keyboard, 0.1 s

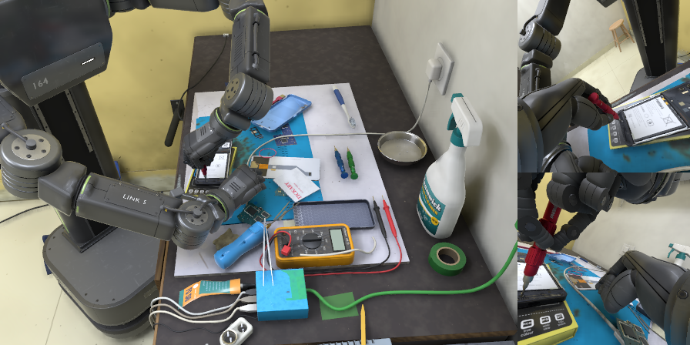R -51 669 675, 26 69 67, 64 -64 42, 0, tips 18 36 68, 15 37 103, 5 36 63, -8 34 55, -18 32 50. L -146 623 684, -5 99 12, 99 3 16, 4, tips 13 -31 104, 20 -50 106, 5 -45 103, -9 -36 47, -19 -35 43. Camera 707, -3 69 72, 100 5 0

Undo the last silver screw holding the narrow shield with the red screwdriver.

L> x4
